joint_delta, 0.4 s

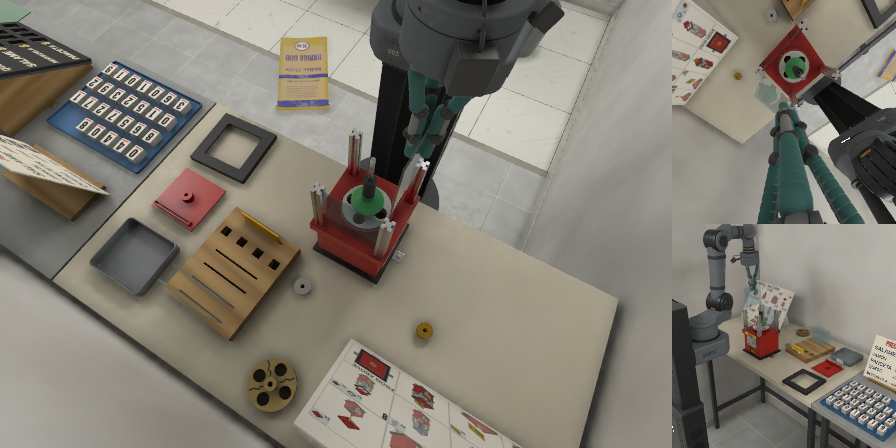R joints -26 10 -5 101 -30 96 -12, 458 138 374, 6 0 -100, -1 -100 -1, 7. Torso joints 854. Base. Camera 755 191 754, -35 -21 -91, -50 86 -1

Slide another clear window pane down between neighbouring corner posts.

R495502498517508481511493
